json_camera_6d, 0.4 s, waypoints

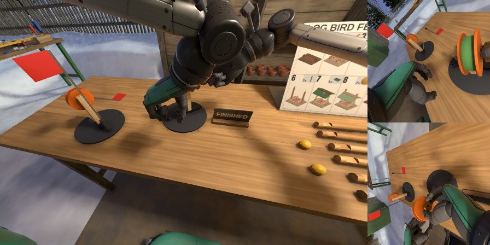R 45 -141 370, -90 41 -18, -11 18 98, 19, tips 14 30 124, 22 64 125, 7 64 124, -10 43 56, -22 42 51. L -37 -16 335, 6 69 72, 93 22 -28, 39, tips 15 -20 125, 24 -73 125, 6 -74 126, -10 -40 66, -22 -39 59. Base. Head 11 30. Camera 355, -6 -69 -72
{"right": {"position": [0.045, -0.141, 0.370], "rotation": [-0.431, -0.894, 0.118, -0.111, 0.183, 0.977], "gripper": 0.019, "thumb": [0.014, 0.030, 0.124], "index": [0.022, 0.064, 0.125], "middle": [0.007, 0.064, 0.124], "ring": [-0.010, 0.043, 0.056], "little": [-0.022, 0.042, 0.051]}, "left": {"position": [-0.037, -0.016, 0.335], "rotation": [0.358, -0.689, 0.630, 0.932, 0.224, -0.285], "gripper": 0.039, "thumb": [0.015, -0.020, 0.125], "index": [0.024, -0.073, 0.125], "middle": [0.006, -0.074, 0.126], "ring": [-0.010, -0.040, 0.066], "little": [-0.022, -0.039, 0.059]}, "base": [0.000, 0.000, 0.000], "head": [0.198, 0.516]}

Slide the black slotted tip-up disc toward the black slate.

{"right": {"position": [0.009, -0.153, 0.388], "rotation": [-0.423, -0.900, 0.107, -0.113, 0.170, 0.979], "gripper": 0.003, "thumb": [0.019, 0.056, 0.114], "index": [0.020, 0.048, 0.119], "middle": [0.006, 0.054, 0.120], "ring": [-0.010, 0.044, 0.056], "little": [-0.021, 0.042, 0.052]}, "left": {"position": [-0.024, -0.009, 0.345], "rotation": [0.701, -0.540, 0.466, 0.711, 0.478, -0.515], "gripper": 0.039, "thumb": [0.015, -0.020, 0.124], "index": [0.024, -0.073, 0.125], "middle": [0.006, -0.074, 0.126], "ring": [-0.010, -0.040, 0.066], "little": [-0.021, -0.039, 0.059]}, "base": [0.000, 0.000, 0.000], "head": [0.196, 0.517]}
